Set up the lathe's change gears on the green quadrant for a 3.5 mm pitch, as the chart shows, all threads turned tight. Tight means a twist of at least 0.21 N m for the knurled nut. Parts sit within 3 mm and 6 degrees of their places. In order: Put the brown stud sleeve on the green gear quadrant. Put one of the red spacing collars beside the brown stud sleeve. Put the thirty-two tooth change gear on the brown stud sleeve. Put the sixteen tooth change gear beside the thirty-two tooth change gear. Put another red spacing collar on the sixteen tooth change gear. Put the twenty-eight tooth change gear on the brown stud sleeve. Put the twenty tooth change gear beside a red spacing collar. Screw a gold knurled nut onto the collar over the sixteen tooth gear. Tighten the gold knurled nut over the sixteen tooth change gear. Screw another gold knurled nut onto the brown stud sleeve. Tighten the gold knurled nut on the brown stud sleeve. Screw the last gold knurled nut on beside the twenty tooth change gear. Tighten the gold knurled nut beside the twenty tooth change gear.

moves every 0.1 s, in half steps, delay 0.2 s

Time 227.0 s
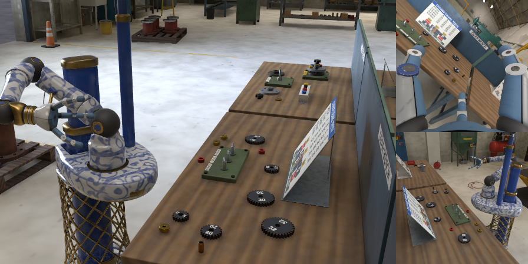C522 R412622582600507495496481402142t500418647i571541647m429541647e346603666

hold
R502500499t500506500i495497500m505497500
R502502499t500512500i490494500m510494500
R502502499t500511500i490494500m510494500
Rt500509499i491495499m509495499
Rt500506500i491495500m509495500
Rt500505500i490495500m510495500
Rt500506500i490494500m510494500
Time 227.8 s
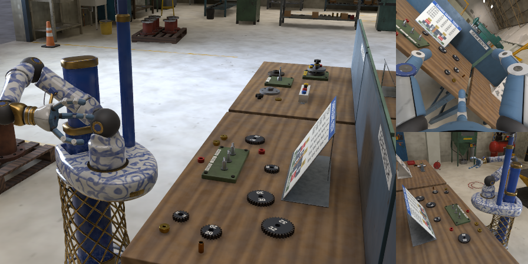C522 R413622582600507495496481402121t500431647i559534647m441534647e345603665

Rt500507500i490494500m510494500 B503504500
Rt500508500i490494500m510494500 B511515500
Rt500508500i490494500m510494500 B519526500
Rt500508500i490494500m510494500 B522531500
Rt500508500i490494500m510494500 B518526500
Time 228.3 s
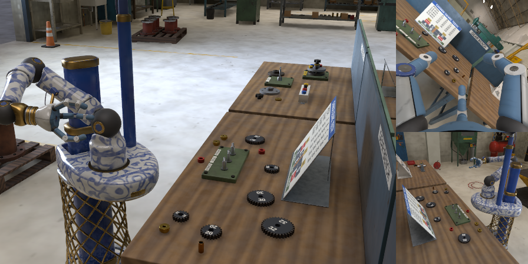C522 R415622582600507495496481402092t500441647i545526647m455526647e349603665

Rt500508500i489494500m511494500 B508513500
Rt500510500i489494500m511494500
Rt500512500i489494500m511494500
Rt500512500i495497500m505497500
Rt500512500i495497500m505497500
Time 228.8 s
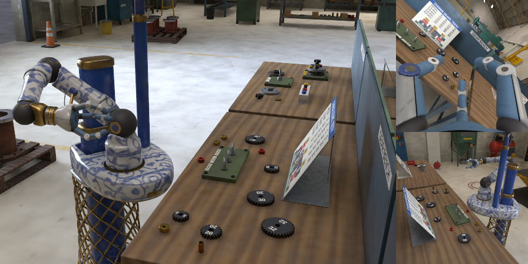C522 R428622582600507495496481402060t500454647i529517647m471517647e361603665

Rt500513500
Rt500503499i495497498m505497498
Rt500510496i485491493m515491493
Rt500504500i499500500m501500500
Rt500507499i495497498m505497498
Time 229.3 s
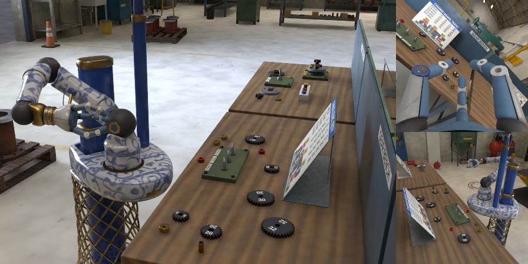C522 R428622582600507495496481402036t500472647i521512647m479512647e361603665

Rt500497502i507504503m493504503
R499498498498500501500t500499501
R500496496497502507500
R499490491492504514500
R499484487490504521500e528464503
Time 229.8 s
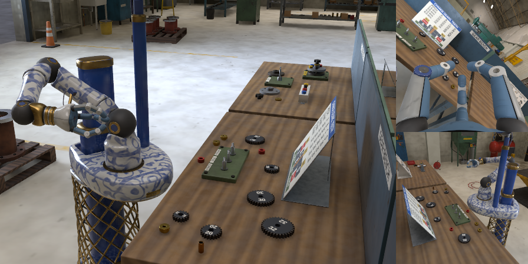C522 R428622582600508495496480402029t500475646i518511646m482511646e361603665

R498478482485506529500e540450503
R501472476482506535500e550442501
R505466471479506542500e563436498
R511462465478504547500e575432495
R519458459475504554500e587430488
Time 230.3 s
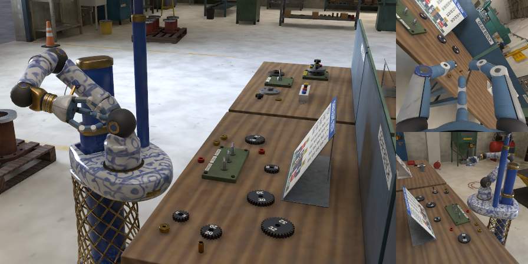C522 R427618577595529488498468405032t500476647i520512646m480512646e369592666

R532456454474500557500e599430480
R545460448476496560500e610432468
R560466441478492562500e618440458
R574476434480488562500e625450447
R587492428482482561500e626464434
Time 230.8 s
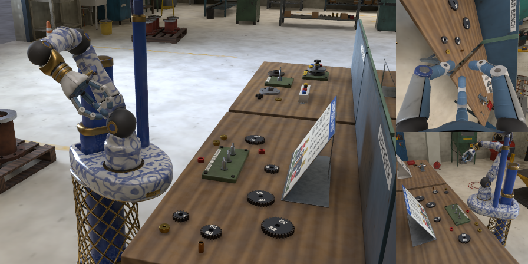C522 R433608565570567477518452414032t500476647i521512646m479512646e394574661

R597510422487478558500e626478422
R605530419491476553500
R608554417495472548500
R609574419497470544500e604522403
R604592425503470538500e586534400
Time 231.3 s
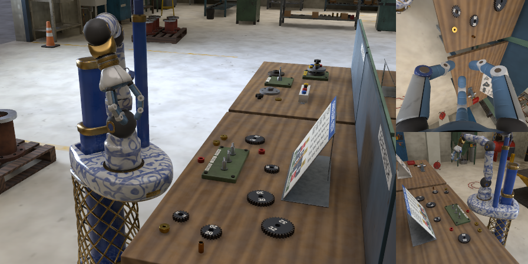C522 R456609546529592474558462428032t500476647i521512646m479512646e428565642

R594606431507470529500e573546399
R589618439508470523500e565554404
R578622448509474518500e553560412
R566620458510476512500e542564417
R557616466511478507500e531564426
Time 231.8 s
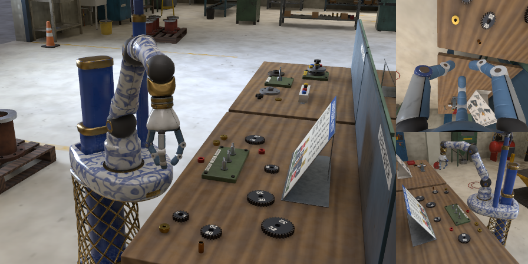C522 R482636527503599484585488448032t500476647i521512646m479512646e453576614

R546606476511482502500e523560436
R536594482510484501500e515554445
R529580486509488499500e509548454
R521564489508492497500
R516548495505494497500
